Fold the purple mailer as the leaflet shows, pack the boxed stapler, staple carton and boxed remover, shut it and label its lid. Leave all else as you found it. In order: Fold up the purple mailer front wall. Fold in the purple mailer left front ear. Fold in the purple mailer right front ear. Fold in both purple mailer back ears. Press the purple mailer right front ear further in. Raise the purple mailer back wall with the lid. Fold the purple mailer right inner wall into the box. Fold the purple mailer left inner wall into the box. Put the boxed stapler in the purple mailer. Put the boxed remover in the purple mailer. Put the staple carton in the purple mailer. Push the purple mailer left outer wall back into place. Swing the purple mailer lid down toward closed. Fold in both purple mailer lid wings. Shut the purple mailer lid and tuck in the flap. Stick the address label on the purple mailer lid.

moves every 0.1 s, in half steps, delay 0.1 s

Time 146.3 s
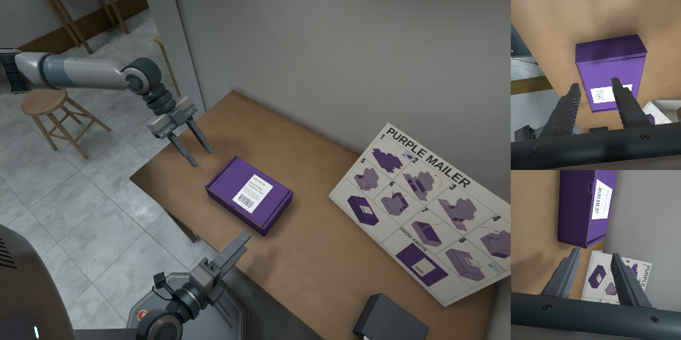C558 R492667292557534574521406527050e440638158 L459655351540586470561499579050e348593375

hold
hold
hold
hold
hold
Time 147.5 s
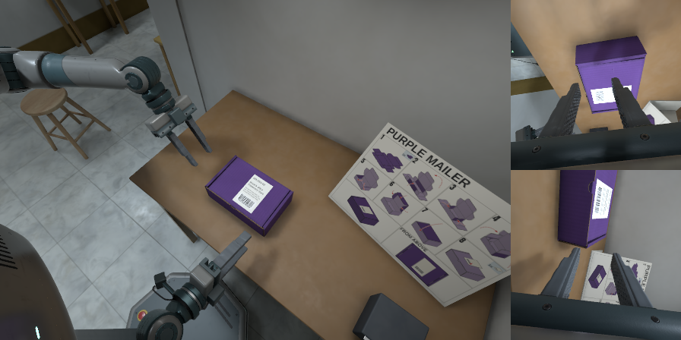C558 R493667292557534574521406527050e440638158 L459655351540586470561499579050e348593375

done
